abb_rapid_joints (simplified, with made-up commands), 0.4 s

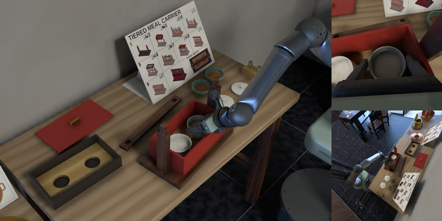R joints -48 45 36 87 100 -70 116, 389 550 860, 72 0 -69, 0 -100 0, 93. Torso joints 384. Base. Camera -254 1359 1849, 53 -52 -67, -69 -72 1
MoveAbsJ [-47.6,45.2,36.1,87.3,99.9,-69.5,116.1], v10, fine, tool0;
g_MoveTo 93.4;
Set_torso [384.4];
Set_base [0.0,0.0,0.0];

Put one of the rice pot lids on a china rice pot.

MoveAbsJ [-47.7,44.8,36.3,87.2,100.3,-69.9,115.6], v10, fine, tool0;
g_MoveTo 101.8;
Set_base [0.0,0.2,0.0];
